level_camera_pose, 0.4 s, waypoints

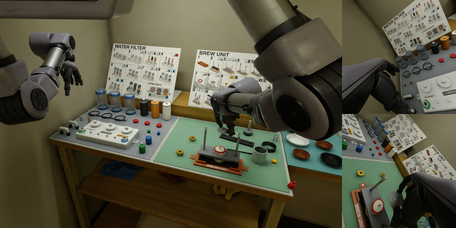R 202 421 674, 16 99 6, -21 -3 98, 19, tips 15 23 109, 23 70 110, 5 44 65, -12 42 57, -28 40 52. L -408 333 862, 0 100 0, -3 0 -100, 96, tips 15 12 123, 26 -105 124, 5 -106 125, -16 -106 122, -40 -102 103. Base. Camera 569, 0 47 88, 100 -1 0
R550605419516599506479497598019t500500500i500500500m500500500r500500500l500500500 L398583466500600500497500400096t500500500i500500500m500500500r500500500l500500500 B500500500

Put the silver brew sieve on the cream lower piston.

R548620418516599506480497598016t501502499i500498499m500500502r500499503l500499502
